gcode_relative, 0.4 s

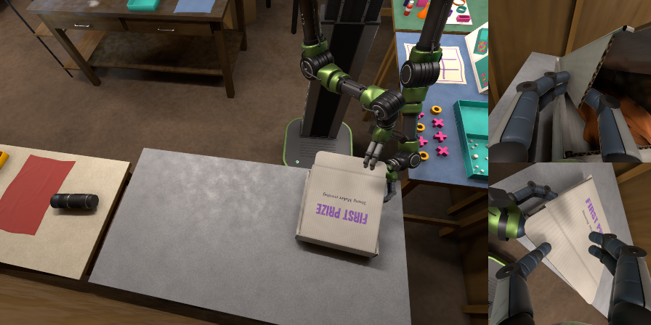R 535 103 1015, 61 -8 -79, 67 -48 57, 57, tips 0 -37 145, 12 37 147, -12 37 146. L 624 162 891, 96 -26 -1, -26 -95 15, 0, tips 0 7 145, 12 -8 145, -12 -11 146. Base. Camera 1068 -212 1943, -45 -15 -88, -15 98 -9

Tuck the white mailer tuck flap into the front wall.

T1 G91 G1 X-0.5 Y0.1 Z-18.3 A0.0 B0.0 C0.0 S57.9
